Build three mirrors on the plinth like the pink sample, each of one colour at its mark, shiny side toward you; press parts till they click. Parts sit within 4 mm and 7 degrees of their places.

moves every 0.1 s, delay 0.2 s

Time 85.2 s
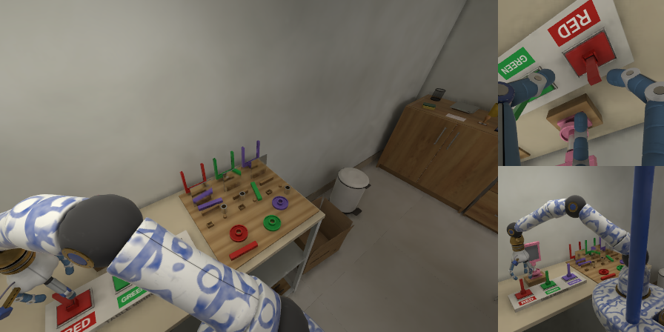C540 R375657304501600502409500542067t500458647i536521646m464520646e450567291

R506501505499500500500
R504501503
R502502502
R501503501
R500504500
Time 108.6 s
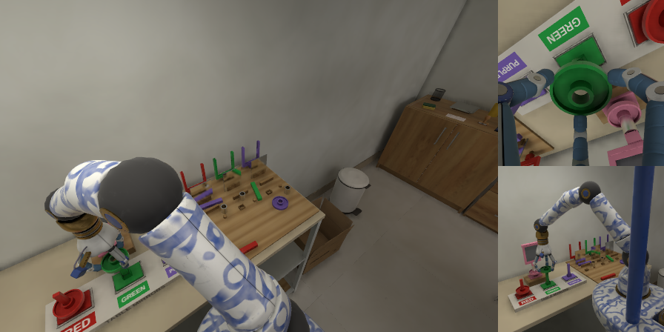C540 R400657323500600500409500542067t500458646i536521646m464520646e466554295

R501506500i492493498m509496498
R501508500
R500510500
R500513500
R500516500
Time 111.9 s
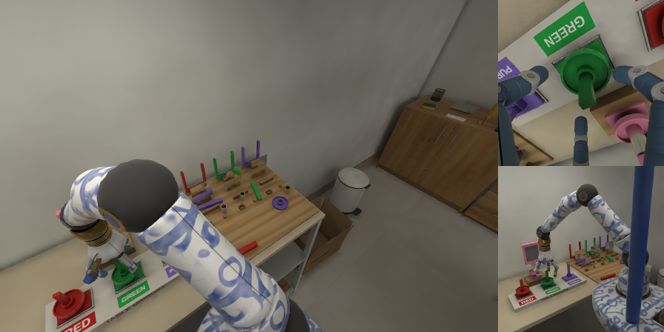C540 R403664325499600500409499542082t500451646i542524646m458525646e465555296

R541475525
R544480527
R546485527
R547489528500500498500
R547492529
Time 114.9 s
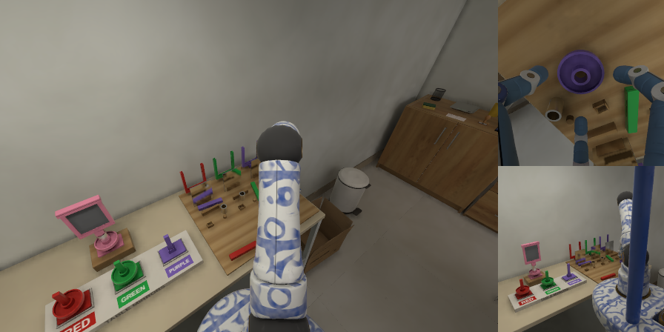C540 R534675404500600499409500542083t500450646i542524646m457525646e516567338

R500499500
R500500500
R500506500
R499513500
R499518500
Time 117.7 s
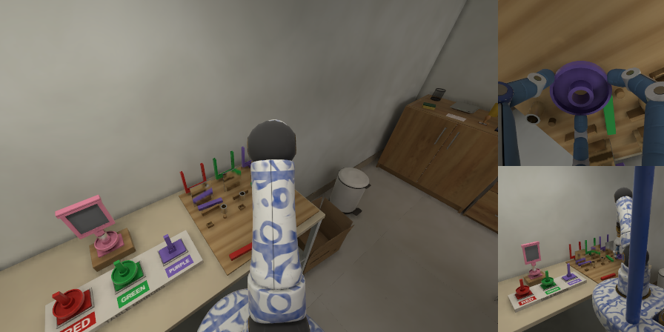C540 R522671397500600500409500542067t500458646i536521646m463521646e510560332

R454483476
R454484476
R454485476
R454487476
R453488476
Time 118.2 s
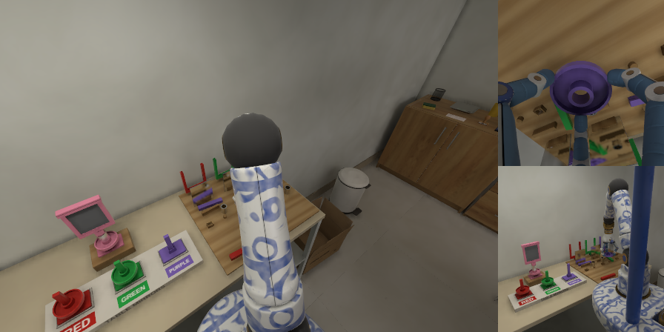C540 R497661384500600501409500542067t500458646i536521646m463521646e500550318

R453488476
R453488476
R453489476
R454490476
R453492475e486498487
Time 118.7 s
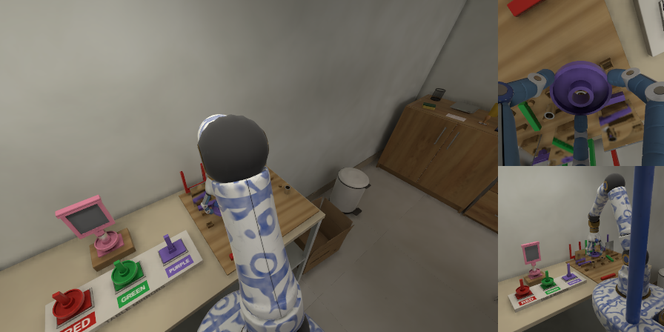C540 R472654371501600500409500542067t500458646i536521646m463521646e494546307

R452493475e485500488
R452494476e485501491
R455496476
R460501479
R467505483
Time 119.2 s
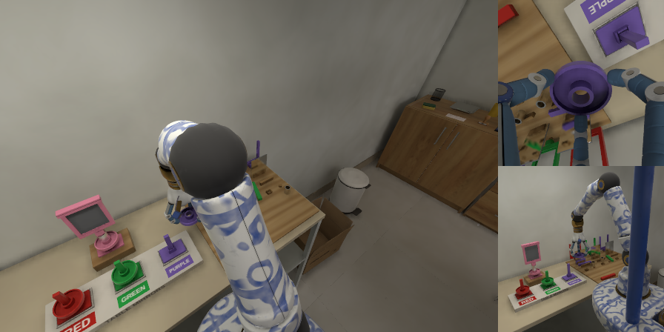C540 R444650357501600500409501542067t500458646i536521646m463521646e484546300

R478508489
R488510494
R495506497
R499502499500500501500
hold
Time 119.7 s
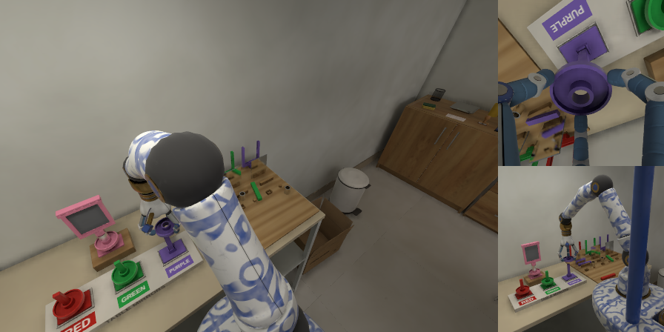C540 R431653350501600500409501542067t500458646i536521646m463521646e479548300

hold
R501502494
R501505488
R501506488t500507499i491493498
R500506493
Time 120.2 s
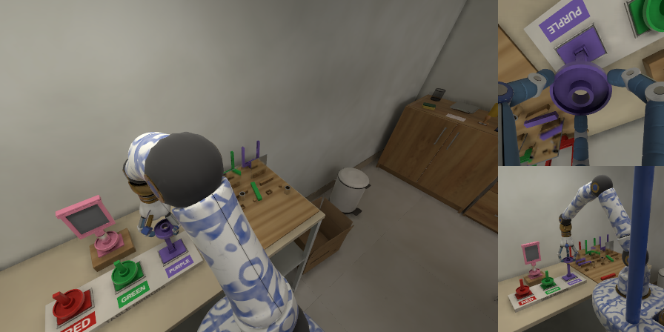C540 R431654348500600500409500542067t500458646i536521646m463521646e479548300

R500505497
R500504499
R500505499
R500506500
R500508500
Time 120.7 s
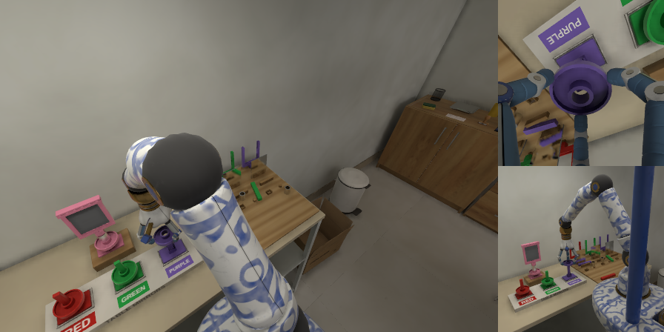C540 R431657345500600500409500542068t500458646i536520646m464521646e479547299

R500510500
R500513500i490495498
R500516500
R500518500500500501500
R500519500
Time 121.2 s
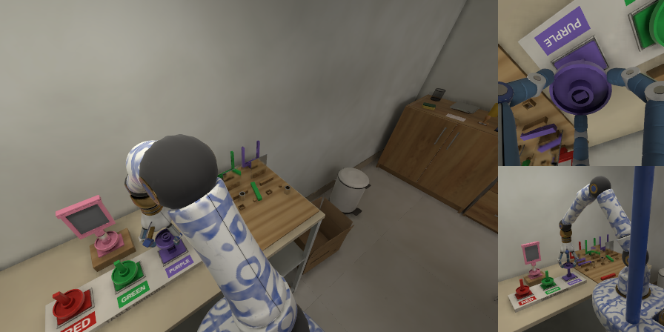C540 R431663345500600500409500542068t500458646i536520646m464521646e477549301

R500519500
R500517500
R500514500
R501511500
R500507500
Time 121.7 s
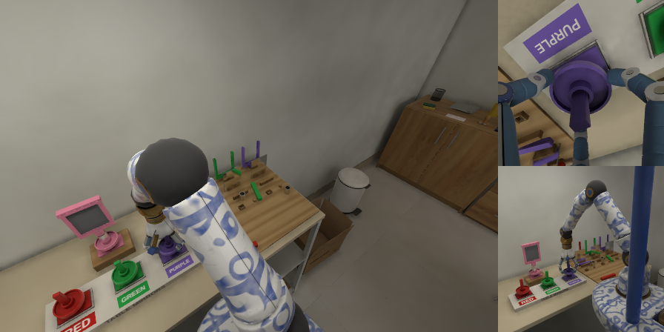C540 R431673345499600500409500542068t500458646i536520646m464521646e473553304

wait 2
Rt500506499i492496499m507495499
Rt500502500i497499500m503498500
Rt500499500i501500500m499500500
Rt500499500i501501500m499501500
Rt500498500i502501500m499501500
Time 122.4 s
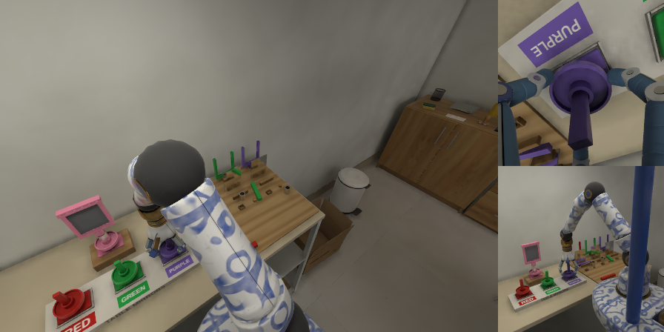C540 R431676345499600500409499542069t500457647i537520646m463521647e471554305

Rt500498500i502501500m498501500
Rt500495500i504502500m496503500
Rt500496500i504503500
hold
hold
R500498500
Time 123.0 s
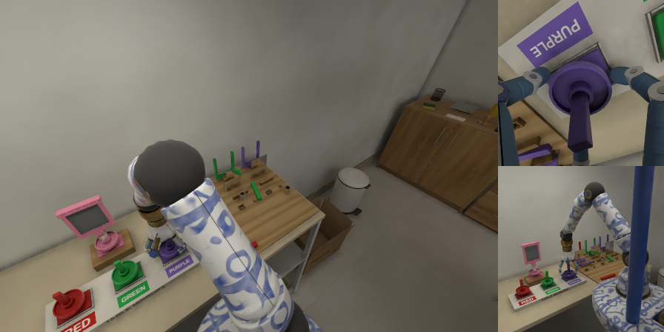C540 R431676345499600500409499542078t500452647i541523646m459523647e472554306

R501491500
R502481501t500503500i497499500m502499500
R505470503t500509500i492496500m507496500
R510461507t500512500i490494500m510494500
R520459513t500512500i490494500m510494500
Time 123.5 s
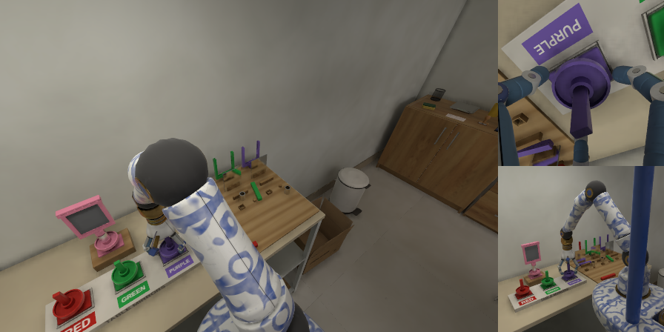C540 R431672345499600500409499542080t500452647i542524646m458524647e474552304

R529462518t500512500i490494500m510494500
R536469524t500511500i490494500m511494500
R540475527t500503499i496498499m504497499
R543482529t500501500i499500500m501499500
R545488530t500500501i500500501m501500500
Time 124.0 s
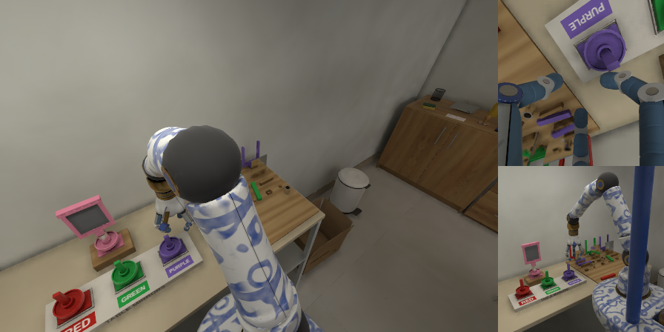C540 R443652353499600500409499542047t500470647i527516647m472516647e486545300

R545492531500500499500t500505499i495497499m505497499
R546495530t500502500i499499500m502499500
R546499531t500502499i498499499m502499499
R547501531t500504499i495497498m505497498
R546503531t500501500i499499500m501499500
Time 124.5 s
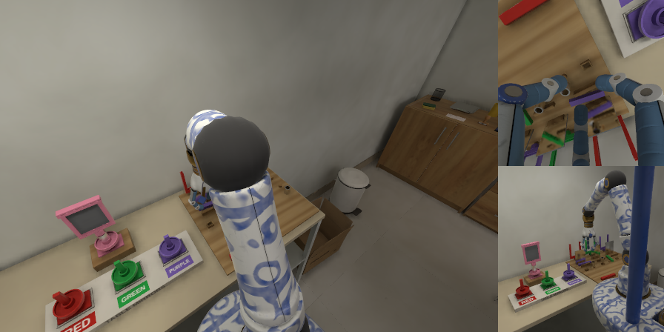C540 R467645369499600499409499542037t500474646i523514646m477513646e495544303

R545505530t500503499i495497499m504497499
R546507530t500498501i502501502m498501502e505511522
R546508530t500498501i502501501
R545510530
R545512530
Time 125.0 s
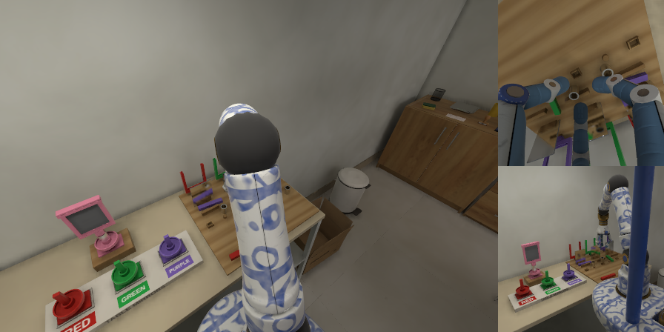C540 R492647386499600499409499542031t500476646i520512645m480511645e499548314

R545513530m499501500
R544515529
R544517529
R544518529
R543520529
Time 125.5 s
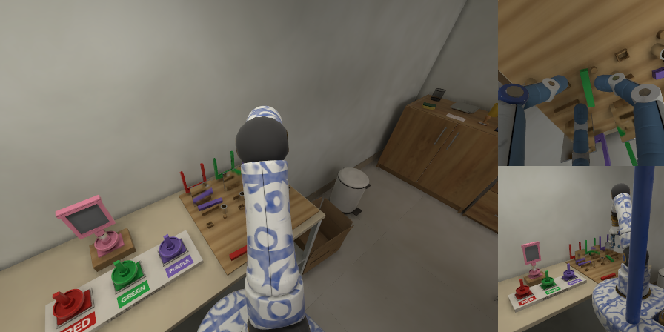C540 R517654403499600499409499542037t500474647i523513646m477513647e507558330

R540522527501500499500
R533523523
R527523519
R517519512
R509515507
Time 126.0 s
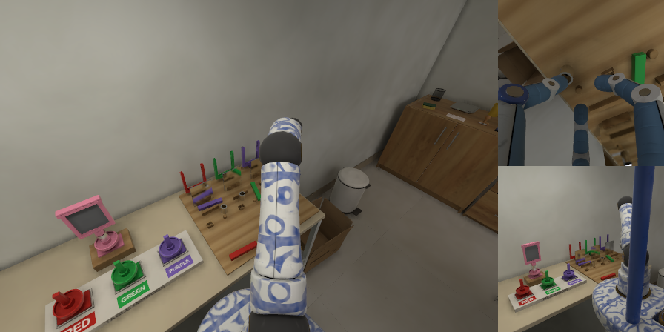C540 R539665417499600499409500541037t500474647i523513646m477513647e518575344

R503508503
R500503501
hold
hold
hold
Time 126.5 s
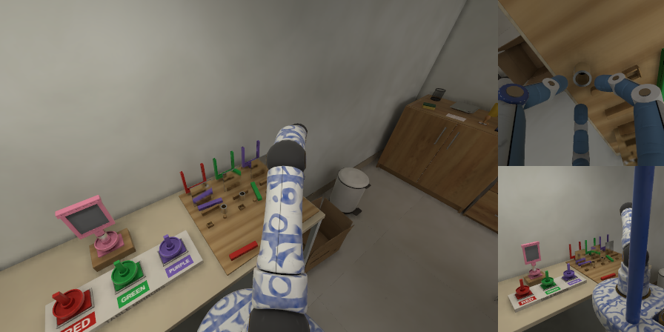C540 R544672421500600499409500542037t500474647i523513646m477513647e522582348

hold
hold
R500499499
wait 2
R500500500
hold
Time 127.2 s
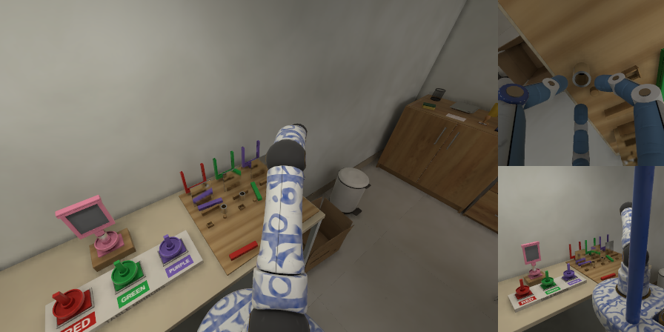C540 R544672421500600500409500542037t500474647i523513646m477513647e522582347

R499504500
R499510500
R499515500
R499517500
R500516500
R500514500
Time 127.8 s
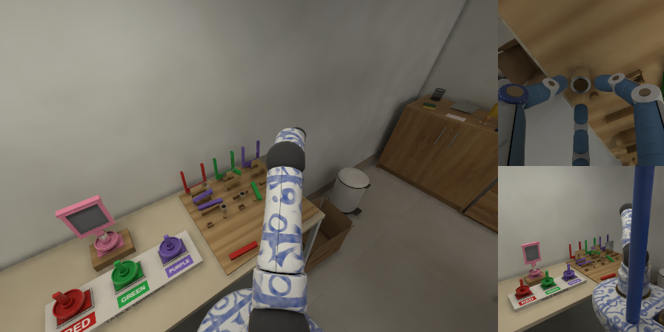C540 R543677421500600500409500542037t500474647i523513646m477513647e522583348

R500510500
R500505500
R500502500
R500501500
Rt500503500i498499500m503498500
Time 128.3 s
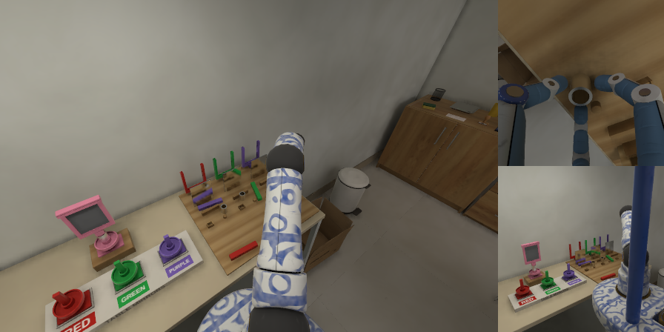C540 R543683421500600500409500542037t500474647i523513646m477513647e522586350

Rt500508500i493496500m508496500
Rt500512500i490494500m511494500
Rt500502499i498499499m503498499
Rt500504498i494497497m506496497
Rt500507496i490494495m510494494
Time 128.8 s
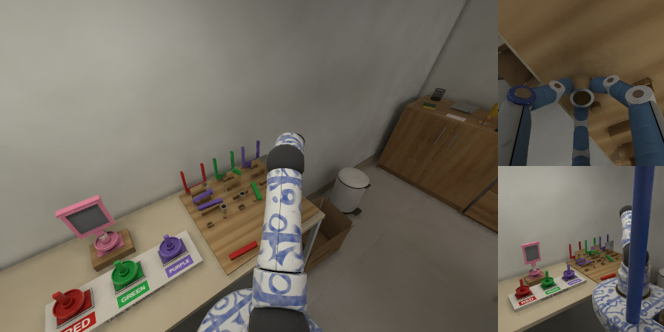C540 R543683421500600500409500542023t500481647i518510647m483510648e522586350

R500499500t500509496i489494495m511494494
R500491500m510494495
R499483499t500508497
R495478496
R489476492
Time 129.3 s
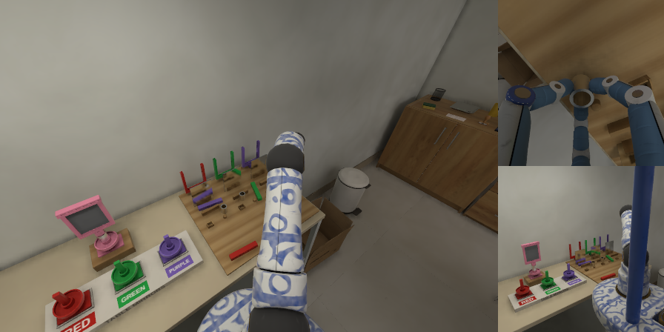C540 R543680421500600500409500542021t500482646i517509646m484509646e522586349

R478475486
R468475480
R461477476
R459480474e474470477
R458482473
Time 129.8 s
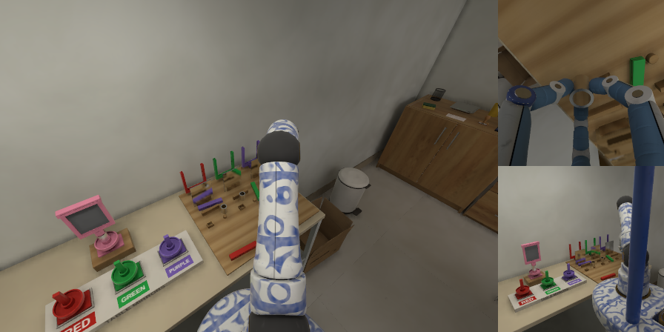C540 R532667414500600500409500542021t500482646i517509646m484509646e516573342

R457484472
R457485472
R456486472
R456487473
R456488473
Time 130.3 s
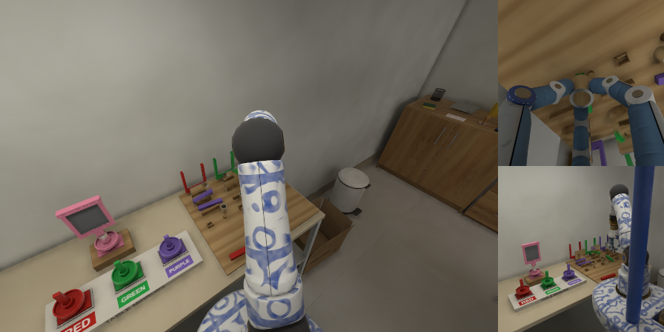C540 R509658399500600501409500542021t500482646i517509646m484509646e504557329

R456489472
R456489471
R456490472
R456491472
R456491472
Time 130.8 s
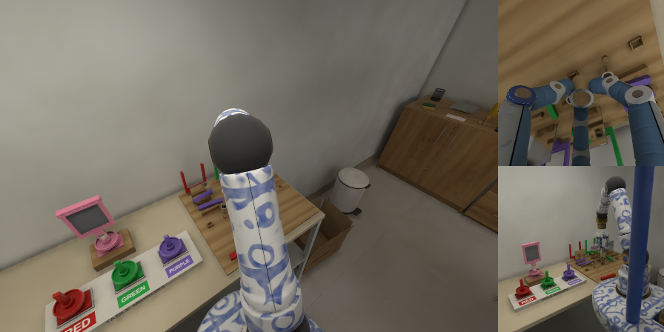C540 R485652383500600500409500542021t500482646i517509646m484509646e496549315

R456491472
R456492472
R456493472
R456494472
R456495472
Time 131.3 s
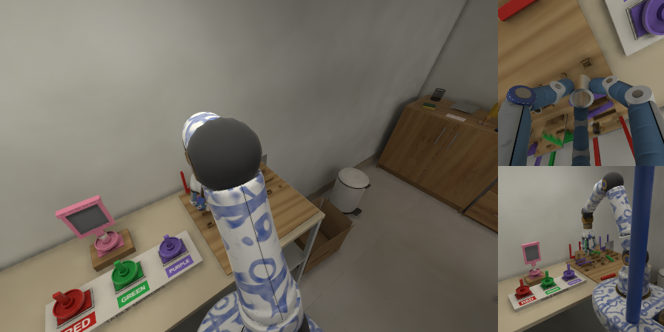C540 R461648368500600500409500542021t500482646i517509646m484509646e492545304

R456496472
R457499473
R463502476
R470505480
R480508487
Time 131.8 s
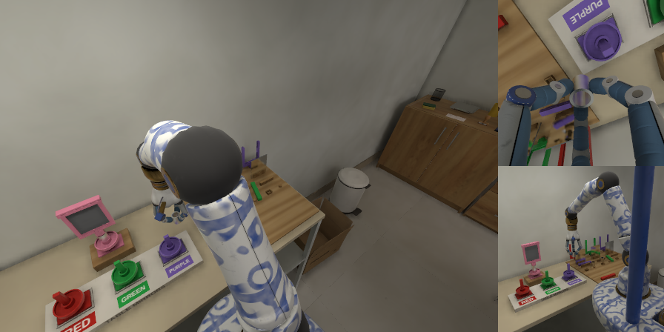C540 R436646352501600500409501542021t500482646i517509646m484509646e484545298

R489510493500500501500
R495506497
R499502499
hold
hold
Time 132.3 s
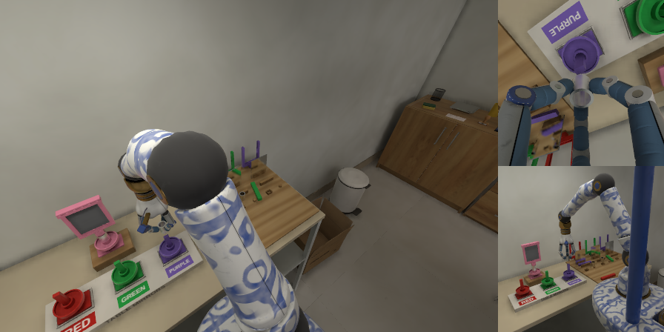C540 R430650348500600500409500542021t500482646i517509646m484509646e481546298

R501503497
R502506493e498500495
R502508493
R501507496
R501506499t500508496m508494496
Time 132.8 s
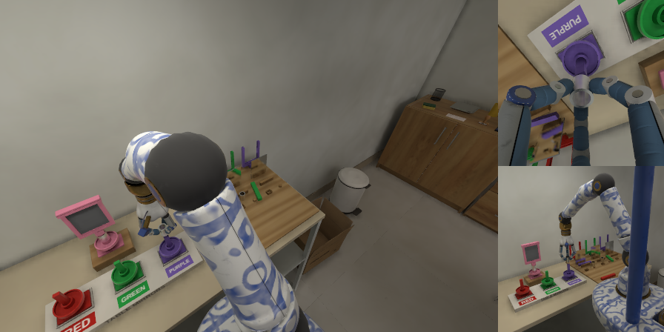C540 R431652346500600500409500542021t500482646i517509646m484509646e481546297

R500505499
R500505499
R500506500
R500508501
R500510500
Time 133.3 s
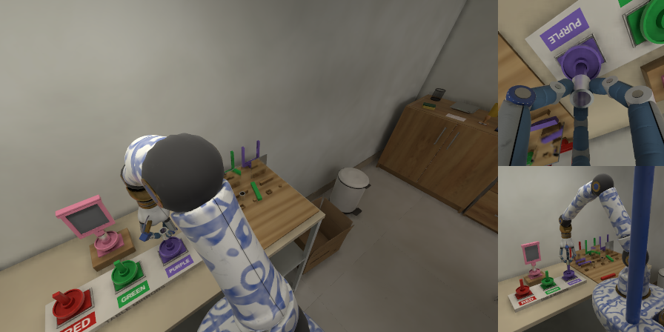C540 R431655345500600500409500542021t500482646i517510646m484509646e480547297

R500513500
R500516500
R500517500
R500516500
R500514500
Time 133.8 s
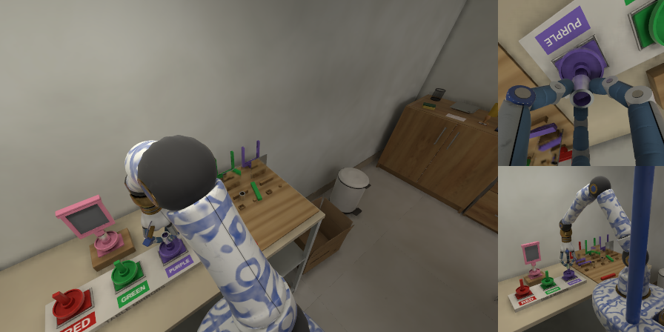C540 R431662345500600500409500542021t500482646i517510646m484509646e477549299

R500511500
R500507500
hold
Ri491494496m509494496
hold
